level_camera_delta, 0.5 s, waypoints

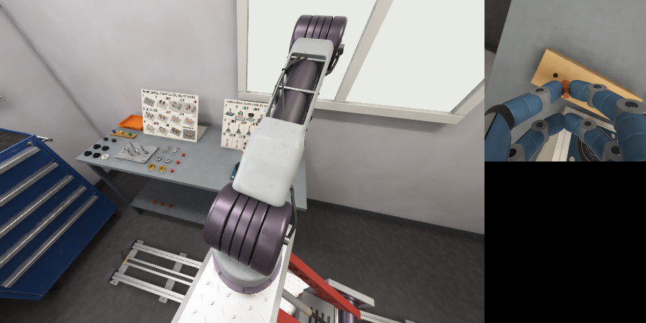R 273 634 675, 0 100 1, -98 0 -22, 3, tips 19 -9 146, 18 11 147, -18 4 146, -18 -7 146. Base. Camera 1518, 0 72 69, 100 0 0

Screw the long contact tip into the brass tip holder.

R368398460500435500497t500514493i500479490m500482490r500518491 B500500500
